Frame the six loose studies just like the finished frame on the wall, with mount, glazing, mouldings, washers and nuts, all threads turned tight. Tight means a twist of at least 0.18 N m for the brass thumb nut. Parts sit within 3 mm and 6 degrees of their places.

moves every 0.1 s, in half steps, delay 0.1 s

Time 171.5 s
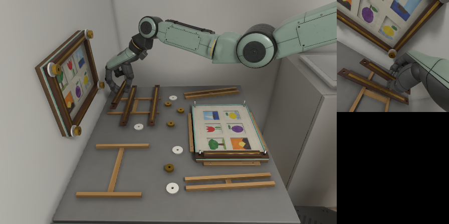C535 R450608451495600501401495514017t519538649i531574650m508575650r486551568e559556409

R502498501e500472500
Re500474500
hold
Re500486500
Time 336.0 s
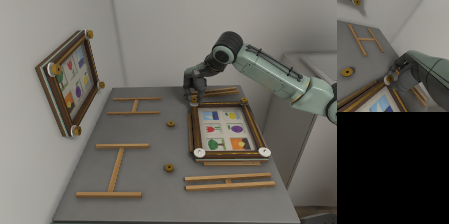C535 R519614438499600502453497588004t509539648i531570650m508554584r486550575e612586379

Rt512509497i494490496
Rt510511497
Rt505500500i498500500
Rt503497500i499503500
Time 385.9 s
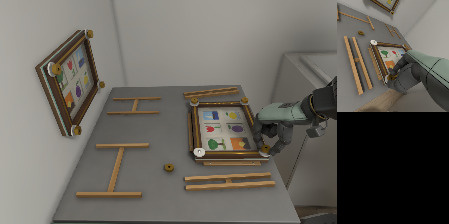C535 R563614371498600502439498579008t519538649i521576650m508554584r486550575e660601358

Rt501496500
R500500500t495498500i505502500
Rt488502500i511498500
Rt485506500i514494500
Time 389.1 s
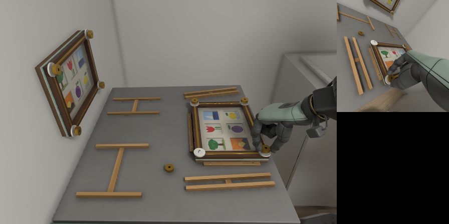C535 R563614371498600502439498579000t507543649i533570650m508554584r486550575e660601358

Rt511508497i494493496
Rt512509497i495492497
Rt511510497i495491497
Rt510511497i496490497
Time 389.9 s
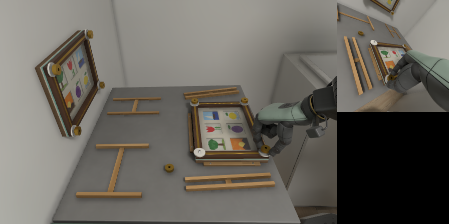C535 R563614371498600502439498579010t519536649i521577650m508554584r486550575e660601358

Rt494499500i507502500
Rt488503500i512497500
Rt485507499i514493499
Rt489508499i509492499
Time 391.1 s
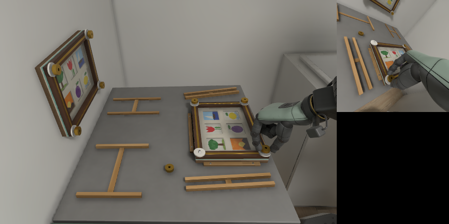C535 R563614371498600502439498579001t508543649i532571650m508554584r486550575e660601358

Rt513508497i494492497
Rt513509497i494491497
Rt512511497i495490497
hold
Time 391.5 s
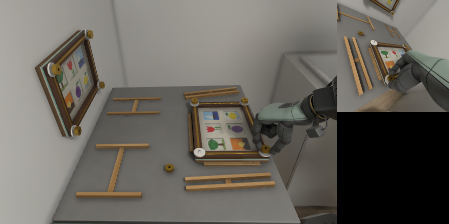C535 R563614371498600502439498579007t514538649i526575650m508554584r486550575e660601358

Rt505500499i498501499
Rt503497499i499504499
Rt502497499i500504499
Rt497498500i504502500
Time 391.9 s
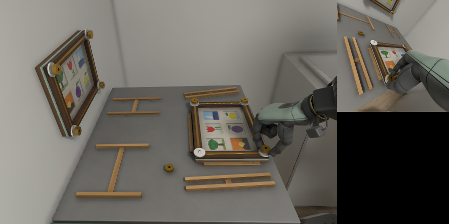C535 R563614371498600502439498579011t519536649i521578650m508554584r486550575e660601358

R500500500t490501500i510499500
Rt485506500i514494500
Rt486508500i512492500
Rt494509500i505492500
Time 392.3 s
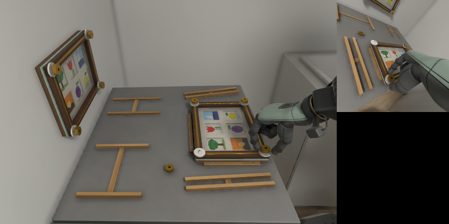C535 R563614371498600502439498579009t507537649i534576650m508554584r486550575e660601358

Rt503510500i498491499
Rt508511499i494489497
Rt511508500
Rt510507499
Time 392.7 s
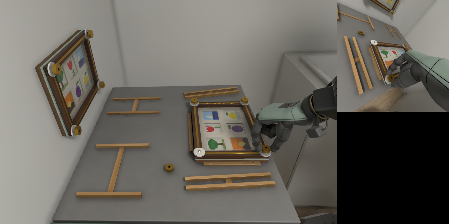C535 R563614371498600502439498579000t505544649i535570650m508554584r486550575e660601358

Rt510507499i495493498
Rt511507498i494493497
Rt512508498i494493497
Rt512509497i494492496
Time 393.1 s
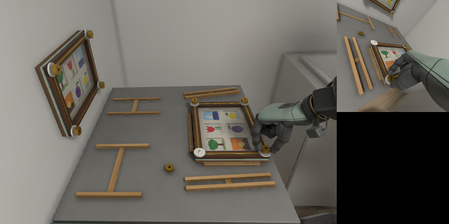C535 R563614371498600502439498579003t509541649i531572650m508554584r486550575e660601358

Rt512510496i494491496
Rt511511496i495490496
Ri496490497
Rt504500500i497500500
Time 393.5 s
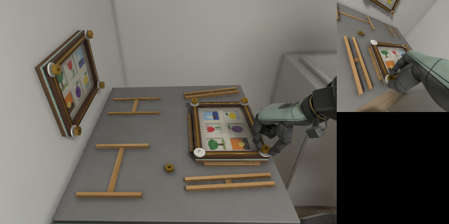C535 R563615371498600502439498579007t518538649i523575650m508554584r486550575e660601358

Rt502498500i498503500
Rt501496500i500504500
Rt499497500i502503500
Rt492499500i507501500
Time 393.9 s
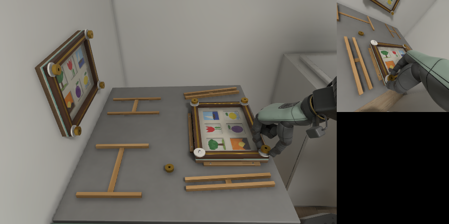C535 R563614371498600502439498579012t520535649i521578650m508554584r486550575e660601358

Rt486504500i512497500
Rt485508500i514493500
Rt491508499i509492499
Rt500509499i502491499
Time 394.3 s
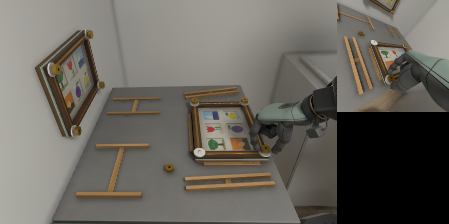C535 R563614371498600502439498579006t504539649i536575650m508554584r486550575e660601358

Rt507511499i495490498
Rt509511499i493489497
Rt510507500i495493498
Rt510506499i496494497
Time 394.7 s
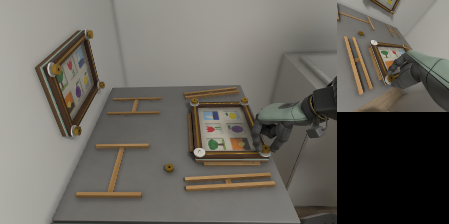C535 R563614371498600502439498579000t505545649i534569650m508554584r486550575e660601358

Rt511506498i496494497
Rt511507498i495493497
Rt511507498i494493497
Rt512508497i494492497
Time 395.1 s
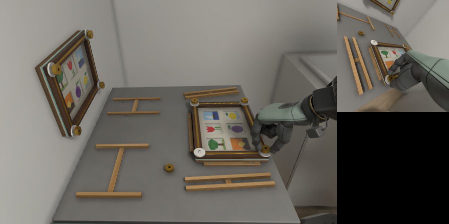C535 R563614371498600502439498579003t510541649i531572650m508554584r486550575e660601358

Rt512510497i494491497
Rt511511497i495490497
hold
Rt503499499i498502499
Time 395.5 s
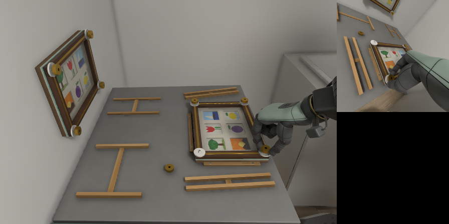C535 R563614371498600502439498579008t518538649i522575650m508554584r486550575e660601358

Rt502496499i500504499
Rt501496499i501504499
R500500500t495498500i505502500
Rt488502500i510498500
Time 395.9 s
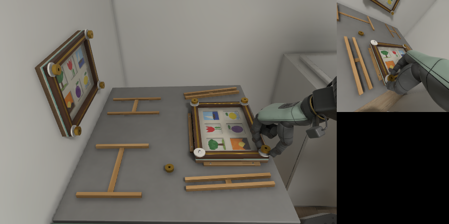C535 R563614371498600502439498579014t520534648i522579649m508554584r486550575e660601358

Rt485507500i514494500
Rt488508500i512493500
Rt496509500i504492500
Rt504510500i497490499
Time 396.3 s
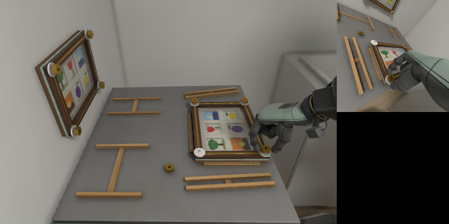C535 R563614371498600502439498579004t503540649i538573650m508554584r486550575e660601358

Rt509511499i494488497
Rt511507500i495492498
Rt510507499
Ri495493497
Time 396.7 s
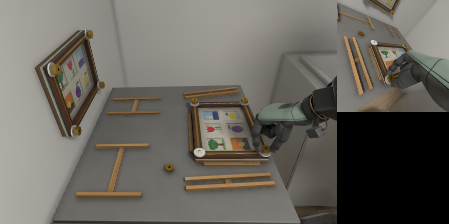C535 R563614371498600502439498579000t506544649i535569650m508554584r486550575e660601358

Rt511507498i494493497
Rt512507498i493493497
Rt513508497i493493496
Rt513509497i494492496
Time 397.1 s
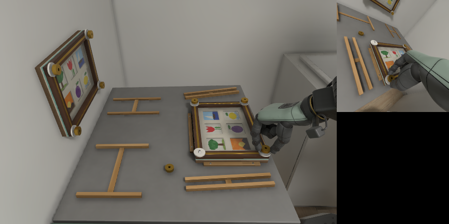C535 R563614371498600502439498579004t509540649i529573650m508554584r486550575e660601358

Rt512511496i495490496
Rt511512497i497489497
Rt504500500i497500500
Rt501497500i499503500
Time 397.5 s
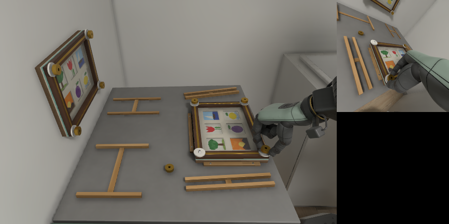C535 R563615371498600502439498579009t520538649i521576650m508554584r486550575e660601358

Rt500496500i500504500
Rt497498499i503503499
Rt491500500i509500500
Rt486505500i514496500
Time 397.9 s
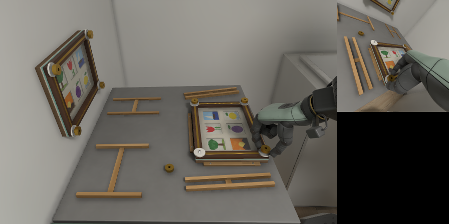C535 R563614371498600502439498579014t518534649i523580650m508554584r486550575e660601358

Rt486508500i513492500
Rt493509499i507492499
Rt501510499i499491499
Rt508511499i495489498
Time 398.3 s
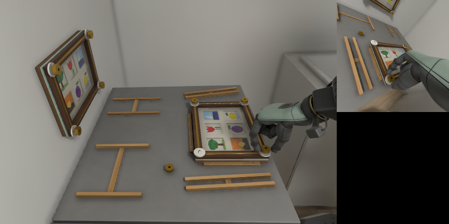C535 R563614371498600502439498579001t503542649i537572649m508554584r486550575e660601358

Rt509511499i494489498
Rt510507500i496493498
Ri496494497
R500502500t511506499i495494497
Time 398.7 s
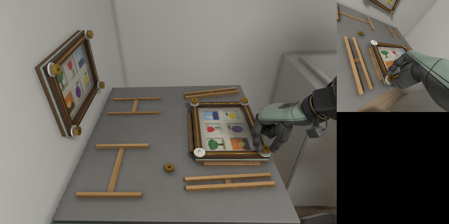C535 R563614371498600502439498579000t506544649i534569650m508554584r486550575e660601358

Rt512507498i494494497
Rt512507497i493493497
Rt512508497i494492497
Rt512510496i495491496
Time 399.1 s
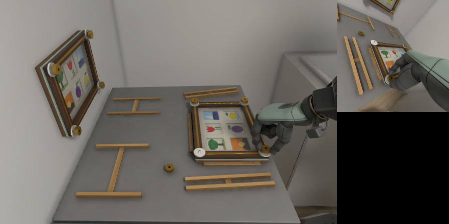C535 R563614371498600502439498579005t512540649i527574650m508554584r486550575e660601358

Ri496490497
Rt509512497
Rt503498500i498502500
Rt502496500i500505500
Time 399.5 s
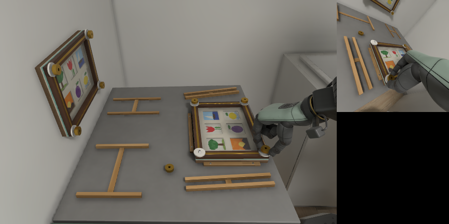C535 R563615371498600502439498579008t519538649i521576650m508554584r486550575e660601358

Rt499496500i501504500
Rt493498500i506502500
Rt487503500i512497500
Rt485507500i514493500
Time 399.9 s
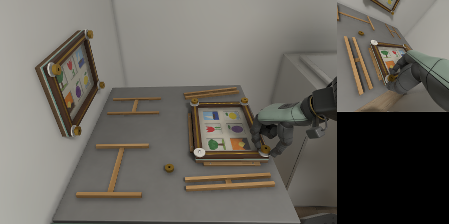C535 R563615371498600502439498579014t515534649i525580650m508554584r486550575e660601358

Rt490509499i510492499
Rt498509499i503492499
Rt506510499i497490498
Rt509511499i494489497
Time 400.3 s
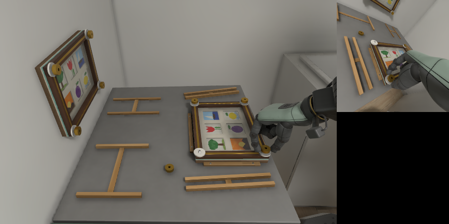C535 R563615371498600502439498579000t504544648i537570649m508554584r486550575e660601358

Rt510507500i495493498
Ri495493498
Rt510506499i495493498
Rt511507498i494493497
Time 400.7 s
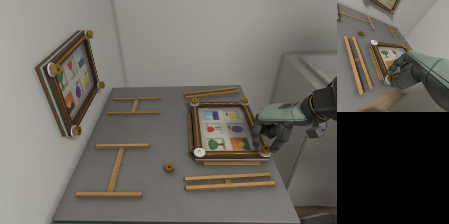C535 R563614371498600502439498579000t506544649i534570650m508554584r486550575e660601358

Rt512507497i494493496
Rt513508497i494492496
Rt513510497i495491496
Rt512511497i495490497
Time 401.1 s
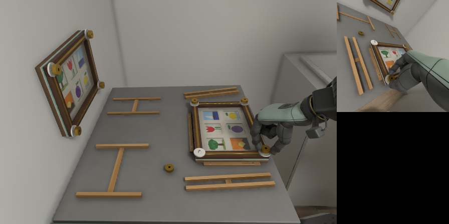C535 R563615371498600502439498579006t512539649i527574650m508554584r486550575e660601358

hold
Rt505500500i497500500
Rt502497499i499503499
Rt500496499i500504499
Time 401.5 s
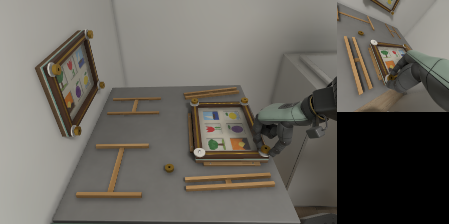C535 R563615371498600502439498579009t520537649i521577650m508554584r486550575e660601358

Rt496498500i504502500
Rt490501500i510499500
Rt485506500i514495500
Rt486508500i512492500
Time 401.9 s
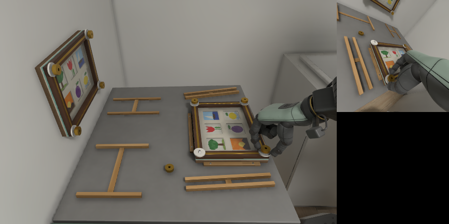C535 R563615371498600502439498579014t515534649i526580650m508554584r486550575e660601358

Rt494509500i505492500
Rt503510499i498491498
Rt509511499i494489497
Rt511508500
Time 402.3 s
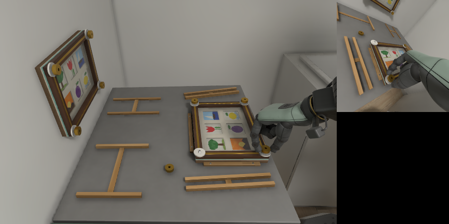C535 R563615371498600502439498579000t504544649i536569649m508554584r486550575e660601358

Ri496493498
Rt510507499i495493498
Rt511507498i495493497
Rt511507497i494493497
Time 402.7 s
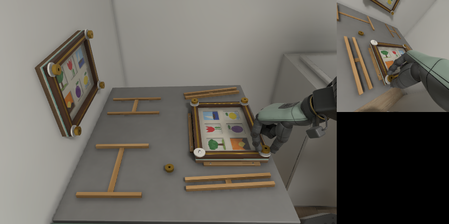C535 R563614371498600502439498579001t508542650i532571650m508554584r486550575e660601358

Rt511508497i494493497
Rt512509497i494492497
Rt511511497i495491497
Rt510511496i496490496
